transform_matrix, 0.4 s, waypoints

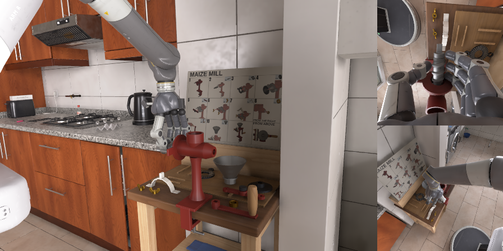R 606 -9 175, 0 -3 -100, 99 15 -1, 34, tips 0 -33 175, 30 20 178, 0 25 178, -30 23 178. Base. Camera 10 -628 389, 73 66 -18, 66 -75 -4
matrix: -0.152 0.988 -0.003 0.606 0.988 0.152 -0.029 -0.009 -0.028 -0.007 -1.000 0.175; gripper: 0.034; thumb: 0.000 -0.033 0.175; index: 0.030 0.020 0.178; middle: 0.000 0.025 0.178; ring: -0.030 0.023 0.178
base: 0.000 0.000 0.000

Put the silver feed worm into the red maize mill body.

matrix: -0.152 0.988 -0.004 0.605 0.988 0.152 -0.028 -0.004 -0.027 -0.008 -1.000 0.174; gripper: 0.035; thumb: 0.000 -0.031 0.174; index: 0.030 0.022 0.177; middle: 0.000 0.027 0.177; ring: -0.030 0.028 0.178
